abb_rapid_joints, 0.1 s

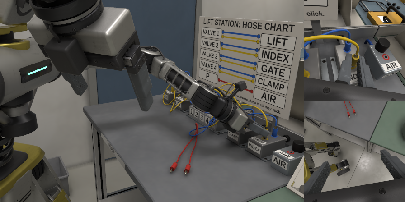R joints 134 69 -100 111 133 -85 -24, 357 -206 317, 10 51 -85, 96 -28 -5, 100. L joints 80 40 -96 86 20 -57 -93, 667 240 76, 85 18 -49, 20 -98 0, 12. Torso joints 388. Base. Camera 482 -550 431, -18 93 -33, 98 19 0
T_ROB_R: MoveAbsJ [134.0,68.5,-100.3,111.4,133.2,-85.0,-23.6], vmax, fine, tool0;
T_ROB_R: g_MoveTo 100.0;
T_ROB_L: MoveAbsJ [79.7,39.6,-96.1,86.1,19.6,-57.4,-93.2], vmax, fine, tool0;
T_ROB_L: g_MoveTo 12.2;
Set_torso [387.9];
Set_base [0.0,0.0,0.0];

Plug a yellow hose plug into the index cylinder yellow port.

T_ROB_R: MoveAbsJ [133.8,68.3,-100.4,111.1,133.2,-84.9,-23.7], vmax, fine, tool0;
T_ROB_L: MoveAbsJ [79.0,39.0,-96.3,84.9,20.1,-56.6,-93.4], vmax, fine, tool0;
T_ROB_L: g_MoveTo 0.2;
